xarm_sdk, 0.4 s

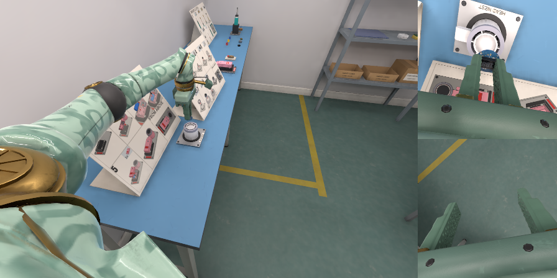R 634 -194 341, 46 1 -89, 1 -100 0, 74. L 551 512 125, 1 -1 -100, -88 -48 0, 17. Base. Head 40 44. Camera 134 53 585, 55 46 -70, 64 -77 0
right.set_servo_cartesian([633.9, -193.6, 341.3, -179.8, -27.5, 0.6])
right.set_gripper_position(572)
left.set_servo_cartesian([551.4, 512.0, 125.2, 180.0, -0.7, -61.4])
left.set_gripper_position(129)
base.move(0.0, 0.0, 0.0)
head.move(40.0, 44.0)

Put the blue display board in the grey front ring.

right.set_servo_cartesian([633.6, -193.6, 341.5, -179.7, -27.5, 0.6])
left.set_servo_cartesian([559.6, 510.5, 98.7, 180.6, -0.6, -62.7])
left.set_gripper_position(0)
base.move(-0.2, 0.2, 0.0)
